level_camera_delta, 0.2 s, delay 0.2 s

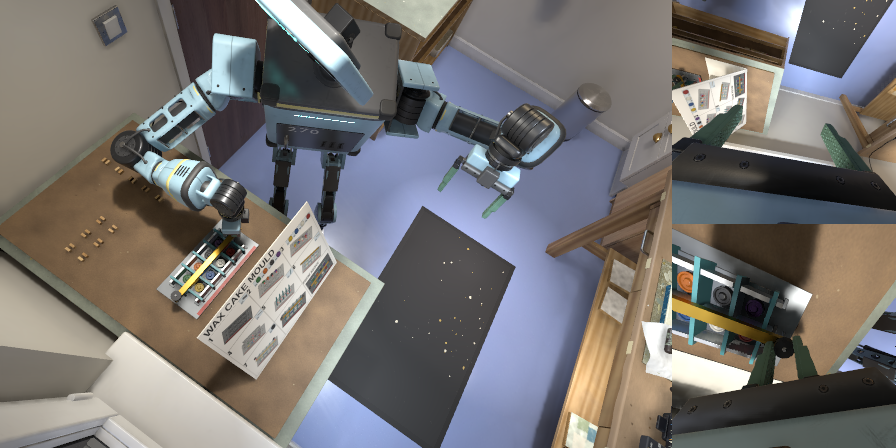R -124 1052 425, 0 100 0, -5 0 100, 25. L 432 695 392, -17 94 -29, 86 0 -52, 110. Base. Camera 1974, 16 90 40, 98 -18 0

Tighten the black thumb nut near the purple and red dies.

R501500499500502500511 L500500500 B500500500
